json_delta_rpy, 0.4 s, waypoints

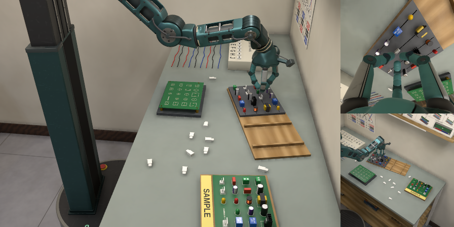R 641 -76 67, 0 0 -100, -94 -34 0, 14, tips 0 -16 152, 13 7 152, -13 8 152. Base. Camera 357 -1232 715, -4 84 -55, 100 2 -4

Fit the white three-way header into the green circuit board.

{"arm": {"position": {"x": -0.4, "y": -0.9, "z": -33.3}, "rotation": {"roll": 0.0, "pitch": 0.0, "yaw": -1.5}, "grip": 0.10, "thumb": {"thumb_x": 0.0, "thumb_y": -0.2, "thumb_z": 0.4}, "index": {"index_x": 0.6, "index_y": 0.2, "index_z": 0.2}, "middle": {"middle_x": -0.6, "middle_y": 0.2, "middle_z": 0.2}}}
